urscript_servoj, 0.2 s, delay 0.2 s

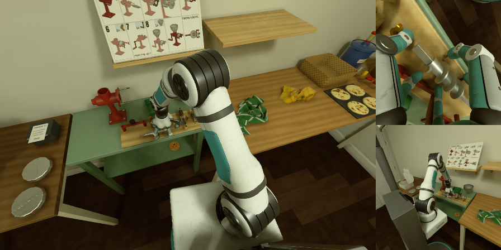R joints -25 37 106 -2 33 -72, 550 224 27, 7 1 -100, -14 99 0, 108, tips 0 -74 147, 37 -12 146, 35 48 147, -31 43 147, -37 -12 146. Torso joints 712. Base. Head -9 54. Camera 15 177 789, 58 -10 -81, -16 -99 0
servoj([-0.4368, 0.6497, 1.8419, -0.0353, 0.5822, -1.2499])
rq_move(80)
set_thumb([0.000, -0.074, 0.147])
set_index([0.037, -0.012, 0.146])
set_middle([0.035, 0.048, 0.147])
set_ring([-0.031, 0.043, 0.147])
set_little([-0.037, -0.012, 0.146])
set_torso([0.712])
set_base([0.000, 0.000, 0.0000])
set_head([-0.1615, 0.9413])

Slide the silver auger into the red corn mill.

rq_move(111)
set_thumb([0.000, -0.064, 0.147])
set_index([0.029, -0.009, 0.148])
set_middle([0.029, 0.040, 0.150])
set_ring([-0.025, 0.036, 0.150])
set_little([-0.029, -0.010, 0.148])
